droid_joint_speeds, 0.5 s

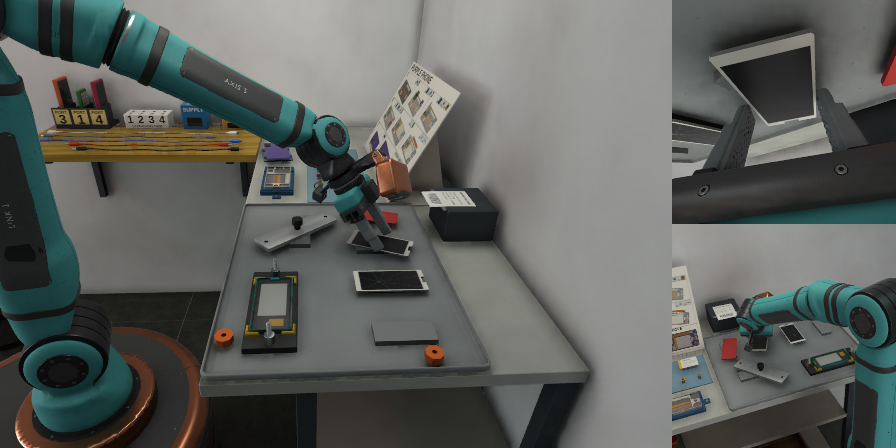R joints -7 -3 123 -39 38 67, 680 -7 32, 49 -32 -81, 55 84 0, 58. Camera 404 -705 473, 22 85 -49, 97 -23 3

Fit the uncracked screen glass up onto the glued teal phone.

[0.13, -0.19, 0.08, 0.33, -0.14, -0.67, 0.50]
